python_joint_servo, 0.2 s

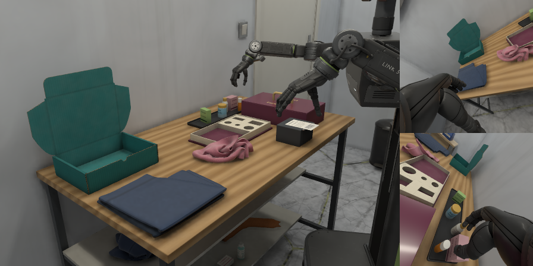R joints 64 64 -57 71 99 -65 -39, 579 -423 950, 0 0 -100, 79 61 0, 39, tips 13 14 105, 20 65 105, 5 65 105, -9 34 56, -18 32 50. L joints -66 68 95 125 90 -81 14, 345 452 1087, 0 0 -100, -100 0 0, 81, tips 13 10 103, 18 -89 104, 3 -90 105, -11 -90 102, -24 -88 86. Torso joints 700. Base. Camera 420 1355 1376, 19 -91 -36, -98 -20 -3
right.servo_j([1.122, 1.125, -0.994, 1.236, 1.728, -1.136, -0.679])
right.gripper.move(0.039)
right.move_thumb(0.013, 0.014, 0.105)
right.move_index(0.020, 0.065, 0.105)
right.move_middle(0.005, 0.065, 0.105)
right.move_ring(-0.009, 0.034, 0.056)
right.move_little(-0.018, 0.032, 0.050)
left.servo_j([-1.147, 1.193, 1.652, 2.187, 1.567, -1.417, 0.242])
left.gripper.move(0.081)
left.move_thumb(0.013, 0.010, 0.103)
left.move_index(0.018, -0.089, 0.104)
left.move_middle(0.003, -0.090, 0.105)
left.move_ring(-0.011, -0.090, 0.102)
left.move_little(-0.024, -0.088, 0.086)
torso.move(0.700)
base.move(0.000, 0.000, 0.000)

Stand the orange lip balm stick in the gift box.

right.servo_j([1.075, 1.120, -0.996, 1.226, 1.736, -1.092, -0.706])
right.gripper.move(0.038)
right.move_index(0.020, 0.064, 0.105)
right.move_middle(0.005, 0.066, 0.105)
right.move_ring(-0.009, 0.033, 0.055)
